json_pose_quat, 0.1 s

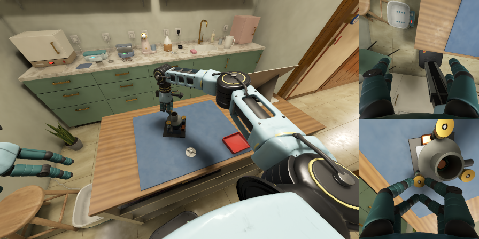R 612 -220 117, 0 0 -100, -78 62 0, 17, tips 19 -16 131, 19 17 131, -19 6 127, -19 -6 127. L 353 213 295, 0 0 -100, 0 -100 0, 112, tips 19 66 131, 19 -66 131, -19 -66 131, -19 66 131. Base. Head -28 47. Camera 126 -38 585, 60 -33 -73, -47 -88 0
{"right": {"position": [0.612, -0.220, 0.117], "rotation": [0.001, 0.435, -0.900, -0.001], "gripper": 0.017, "thumb": [0.019, -0.016, 0.131], "index": [0.019, 0.017, 0.131], "middle": [-0.019, 0.006, 0.127], "ring": [-0.019, -0.006, 0.127]}, "left": {"position": [0.353, 0.213, 0.295], "rotation": [0.000, 1.000, 0.000, -0.001], "gripper": 0.112, "thumb": [0.019, 0.066, 0.131], "index": [0.019, -0.066, 0.131], "middle": [-0.019, -0.066, 0.131], "ring": [-0.019, 0.066, 0.131]}, "base": [0.000, 0.000, 0.000], "head": [-0.494, 0.812]}

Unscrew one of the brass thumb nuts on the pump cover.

{"right": {"position": [0.611, -0.219, 0.117], "rotation": [0.002, 0.449, -0.893, -0.001], "gripper": 0.003, "thumb": [0.019, -0.001, 0.124], "index": [0.019, -0.008, 0.119], "middle": [-0.019, -0.006, 0.121], "ring": [-0.019, 0.006, 0.121]}, "left": {"position": [0.352, 0.213, 0.296]}, "head": [-0.491, 0.812]}
